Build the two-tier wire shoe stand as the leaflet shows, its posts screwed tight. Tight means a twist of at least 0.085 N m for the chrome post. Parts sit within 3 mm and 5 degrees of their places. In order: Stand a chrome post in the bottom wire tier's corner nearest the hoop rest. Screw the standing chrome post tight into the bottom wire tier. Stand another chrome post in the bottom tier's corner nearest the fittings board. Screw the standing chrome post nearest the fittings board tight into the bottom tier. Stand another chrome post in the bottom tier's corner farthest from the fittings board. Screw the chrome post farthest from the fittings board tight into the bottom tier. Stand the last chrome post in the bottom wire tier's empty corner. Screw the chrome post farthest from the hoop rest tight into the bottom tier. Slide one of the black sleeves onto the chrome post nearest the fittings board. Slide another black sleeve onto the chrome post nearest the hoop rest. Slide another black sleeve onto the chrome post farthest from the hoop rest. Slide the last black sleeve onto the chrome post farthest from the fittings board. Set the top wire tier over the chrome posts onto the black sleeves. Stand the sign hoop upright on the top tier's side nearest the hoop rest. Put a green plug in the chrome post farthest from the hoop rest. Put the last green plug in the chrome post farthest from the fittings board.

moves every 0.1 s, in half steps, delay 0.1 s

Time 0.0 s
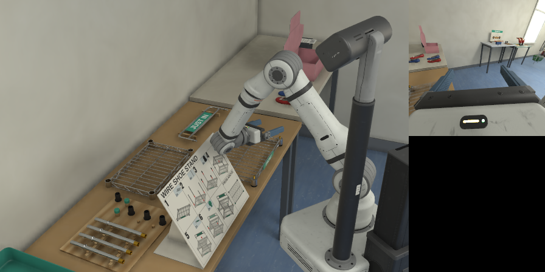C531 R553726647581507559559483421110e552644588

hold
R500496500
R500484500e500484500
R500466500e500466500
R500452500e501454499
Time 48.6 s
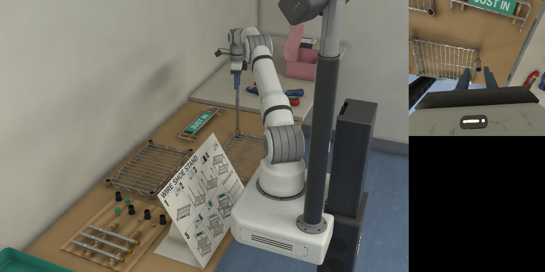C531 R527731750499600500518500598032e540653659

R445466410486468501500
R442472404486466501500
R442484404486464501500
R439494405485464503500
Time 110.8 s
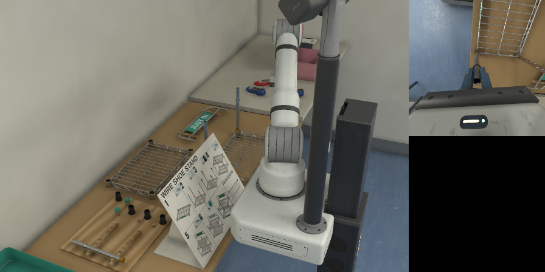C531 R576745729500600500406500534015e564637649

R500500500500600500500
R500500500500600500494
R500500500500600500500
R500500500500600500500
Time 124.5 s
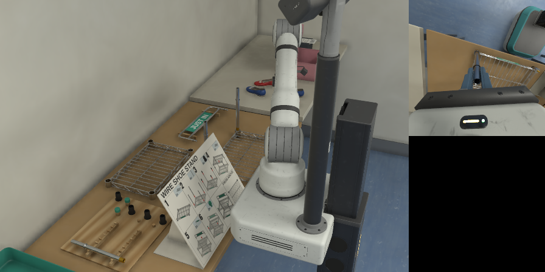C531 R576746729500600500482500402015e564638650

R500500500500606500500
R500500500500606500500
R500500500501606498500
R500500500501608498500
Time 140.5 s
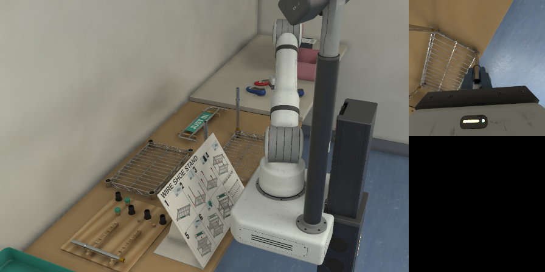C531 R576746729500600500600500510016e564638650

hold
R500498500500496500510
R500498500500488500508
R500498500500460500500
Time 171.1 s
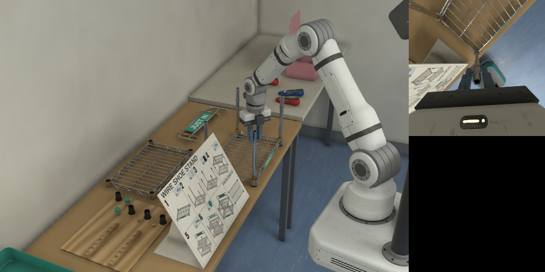C531 R538745652500600500593500537024e576623595

R500500500500514500500
R501500498500548500500
R501500498500584500500
R500500500500602500500
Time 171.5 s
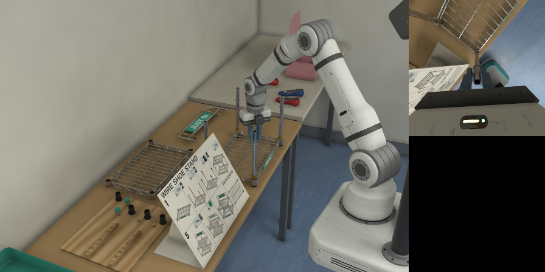C531 R538745652500600500597500522016e576623595

R498500499500606500500
R498500499500606500493
R498500499500606500500
R498500499500606500500
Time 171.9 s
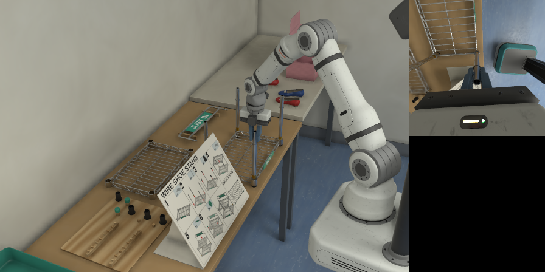C531 R539745652500600500586500449015e576623595

R497500501500608500500
R497500501500608500500
R497500501502606501500
R497500501502606501500
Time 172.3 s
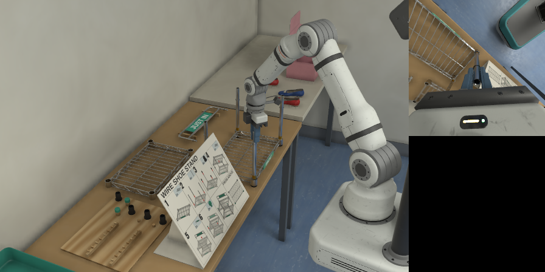C531 R539745652500600500525500403015e576623595

R497500501502606501500
R496500502502608501500
R496500502502608501500
R496500502502606501500
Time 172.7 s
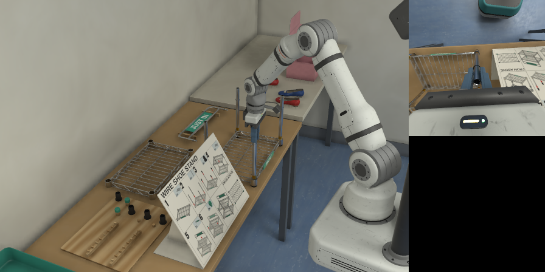C531 R539745652500600500450500414015e576623595

R498500503502606501500
R498500503502606501500
R498500503502606501500
R498500503502606501500
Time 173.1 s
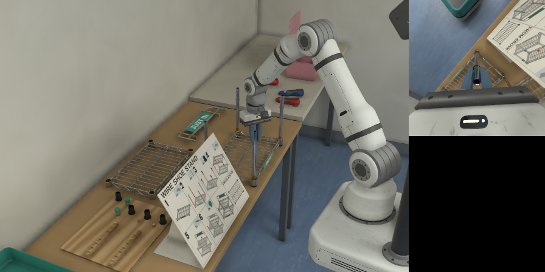C531 R539745652500600499404500474015e576623595

R498500503502608501500
R500500504502608501500
R500500504502606501500
R501500503502606501500
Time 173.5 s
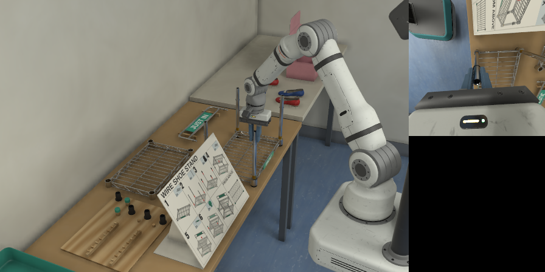C531 R538745652500600499413500549015e576623595

R501500503500608500500
R501500503500608500500
R501500503500606500500
R501500503500606500500
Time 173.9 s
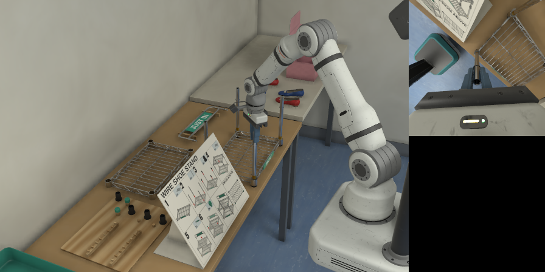C531 R538745652500600499473500596015e576623595

R502500501500606500500
R502500501500606500500
R502500501500600500500
R500500500500564500500
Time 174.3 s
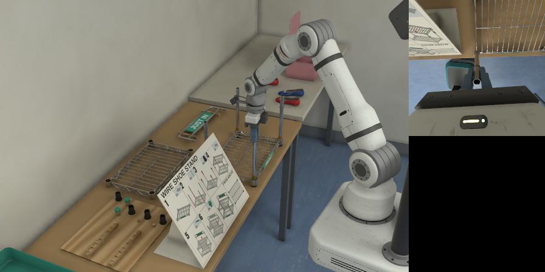C531 R538745652500600500548500588015e576623595

R500500500500524500500
hold
hold
R500500500500496500510
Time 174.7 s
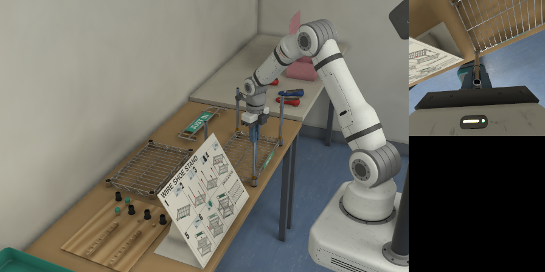C531 R538745652500600500571500571015e576623595

R500500500500486500508
R500500500500450500500
R500500500500410500500
R500500500500390500500
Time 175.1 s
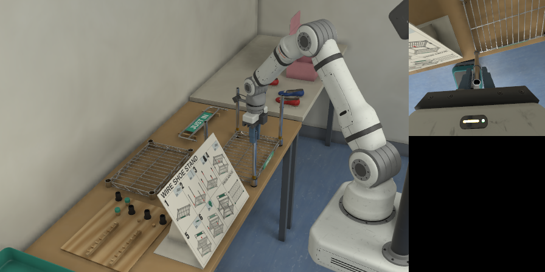C531 R538745652500600500551500586023e576623595

R500500500500386500500
R500500500500386500500
R501500498500386500500
R501498498500386500500
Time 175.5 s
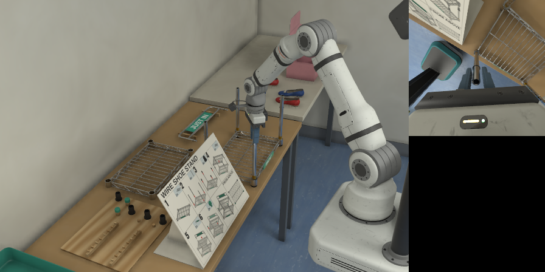C531 R538745652500600500471500596023e576623595

R500498500500386500500
R500500500500386500500
R500500500500386500500
R500500500500386500500
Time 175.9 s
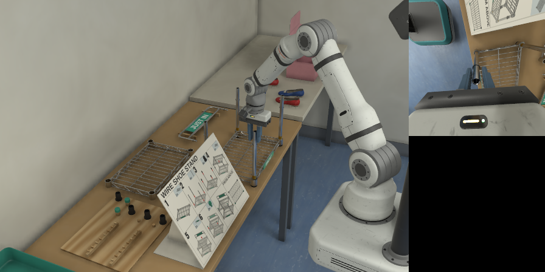C531 R538745652500600500410500543023e576623595

R500500500500386500500
R502500501500386500500
R502500501500386500500
R500498500501386498500
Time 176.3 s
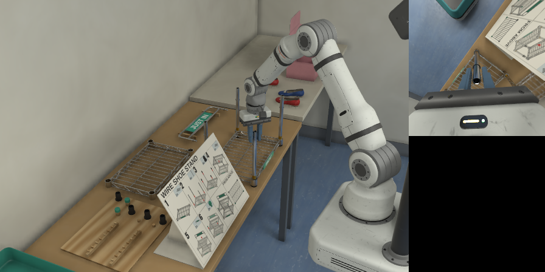C531 R538745652500600500408499462023e576623595

R500498500501386498500
R500500500500386500500
R501500498500386500500
R501500498500386500500
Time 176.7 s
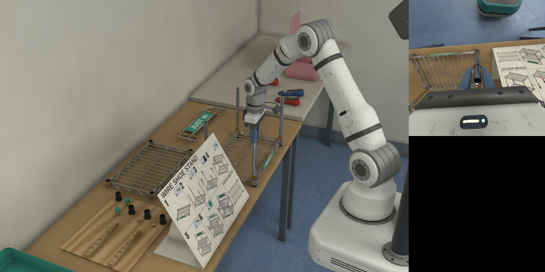C531 R538745652500600500466500406023e576623595

R500498500500384500500
R500500500500386500500
R500500500500386500500
R500500500500386500500
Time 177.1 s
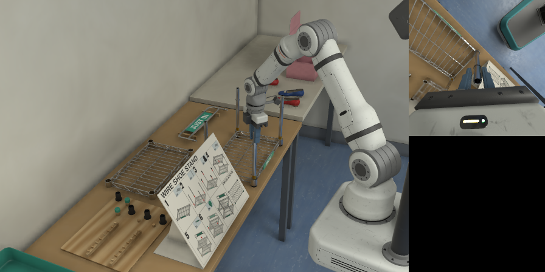C531 R538745652500600500547500412023e576623595

R500500500500386500500
R500500500500386500500
R500498500500386500500
R500498500500386500500
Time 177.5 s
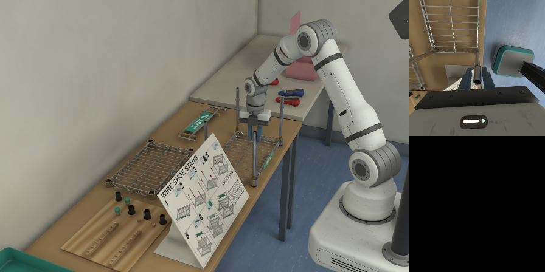C531 R538745652500600499597500476023e576623595

R500500500502392501500
R500500500502432501500
R500500500500474500500
hold
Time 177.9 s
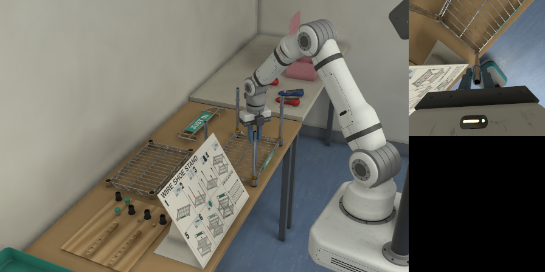C531 R538745652500600500593500536023e576623595

hold
R501498498500504500486
R501498498500514500500
R500500500500548500500
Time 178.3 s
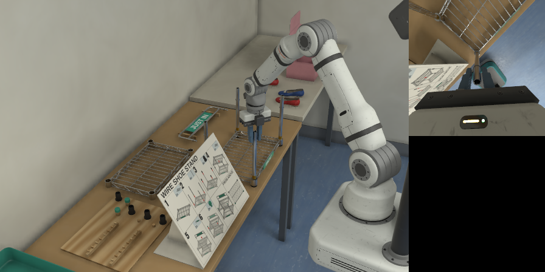C531 R538745652500600500594500535023e576623595

R500500500500584500500
R500500500500604500500
R500500500500608500500
R500500500500606500493
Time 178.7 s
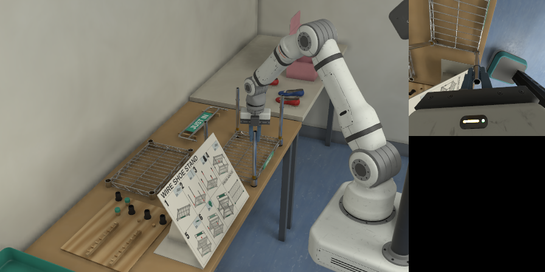C531 R539745652500600500597500475016e576623595

R498500499500606500500
R498500499500606500500
R497500501500608500500
R497500501500608500500
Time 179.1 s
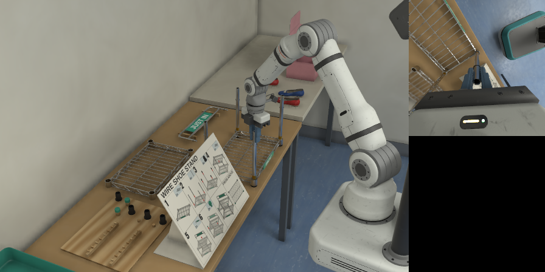C531 R539745652500600500552500414016e576623595

R497500501500606500500
R497500501500606500500
R497500501500606500500
R497500501502606501500
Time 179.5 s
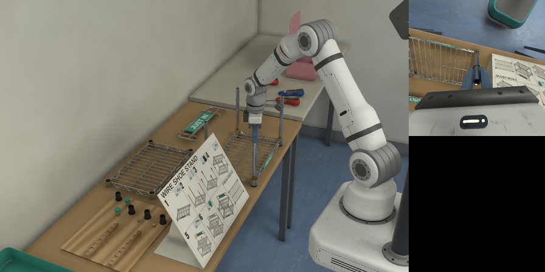C531 R539745652500600500476500403016e576623595

R499500502502606501500
R498500503500608500500
R498500503500608500500
R498500503502606501500
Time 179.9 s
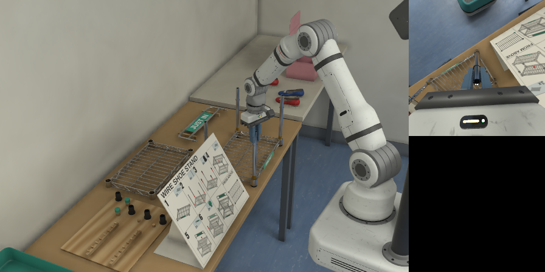C531 R539745652500600500420500440016e576623595

R498500503502606501500
R498500503500606500500
R499500502500606500500
R499502502500608500500
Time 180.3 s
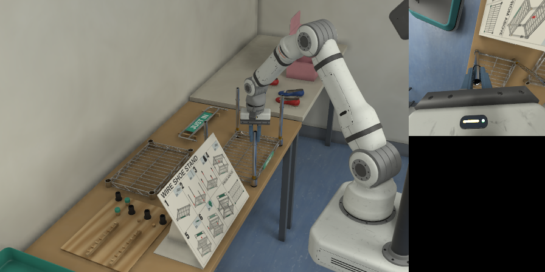C531 R538745652500600500403500522016e576623595

R499502502502608501500
R501502503502606501500
R501502503500606500500
R501502503500606500500
